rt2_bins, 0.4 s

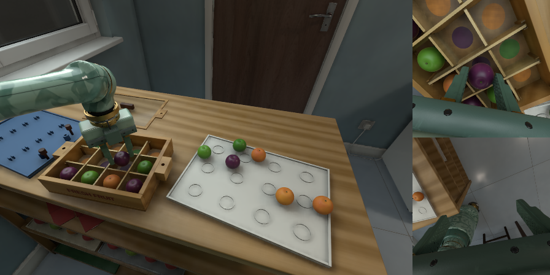R 542 -384 303, 0 0 -100, 0 -100 0, 110. L 431 406 67, 0 0 -100, 86 -51 0, 41. Base. Head 26 41. Camera 198 37 456, 68 33 -66, 44 -90 0

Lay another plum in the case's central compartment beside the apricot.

0 128 128 128 128 128 128 0 128 128 111 128 128 128 162 128 128 128 128 128
